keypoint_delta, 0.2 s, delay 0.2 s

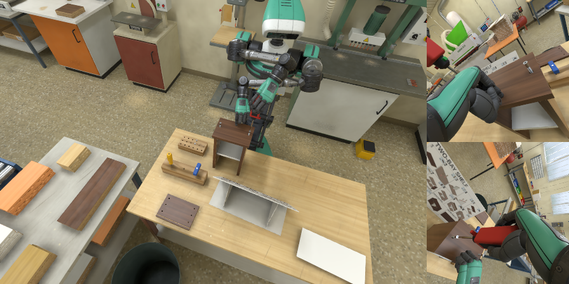R 220 682 717, -39 91 14, -33 1 -94, 37, tips 16 19 125, 21 72 126, 4 72 126, -13 68 122, -28 68 109. L 154 873 788, -5 95 -32, 7 32 94, 0, tips 21 -44 80, 17 -48 125, 6 -44 75, -10 -40 66, -22 -39 60. Base. Camera 1209, 2 80 60, 100 -3 0

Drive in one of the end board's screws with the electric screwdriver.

R494512495496500487506500515t500514498i499492498m500496499r500498499l500500500 L499514496503502505503503505t501499500i500499500m500500500r500500500l500500500 B500500500
